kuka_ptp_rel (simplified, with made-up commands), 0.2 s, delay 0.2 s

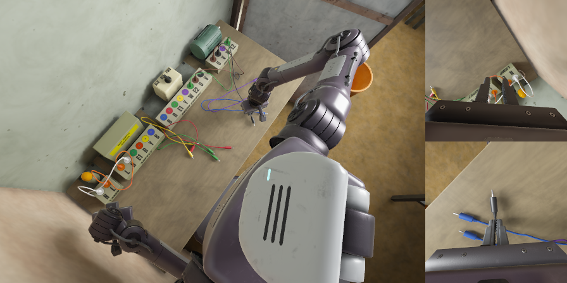R joints 15 79 -73 98 -34 -17 132, 242 -426 846, 0 0 -100, 56 83 0, 3. L joints -17 1 2 129 9 -100 -54, 386 248 1050, 21 0 -98, 68 71 15, 24. Torso joints 927. Base. Camera 173 60 1939, 11 -23 -97, -80 -59 5

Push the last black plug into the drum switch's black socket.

R: PTP_REL {A1 -0.05, A2 -0.03, A3 -0.04, A4 -0.23, A5 0.13, A6 0.16, A7 -0.14}
R: GRIP(19.9)
